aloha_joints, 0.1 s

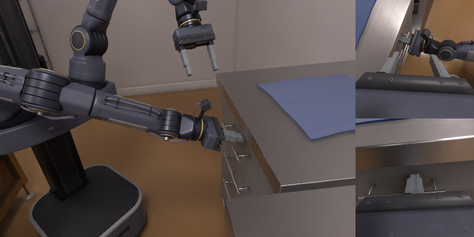R joints -14 95 30 47 -14 -12 -43, 699 254 64, 66 66 -34, 71 -71 0, 0. L joints 16 20 10 97 -1 33 -42, 566 247 258, 50 -29 -81, -50 -87 0, 70. Torso joints 467. Camera 973 -307 516, -58 62 -52, 76 65 -7
[0.272, 0.350, 0.182, 1.685, -0.016, 0.584, -0.726, 0.63, -0.236, 1.656, 0.529, 0.826, -0.240, -0.206, -0.747, 0.00, 0.467]

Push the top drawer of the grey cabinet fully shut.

[0.272, 0.350, 0.182, 1.684, -0.016, 0.584, -0.726, 0.63, -0.251, 1.687, 0.547, 0.756, -0.260, -0.171, -0.745, 0.00, 0.467]
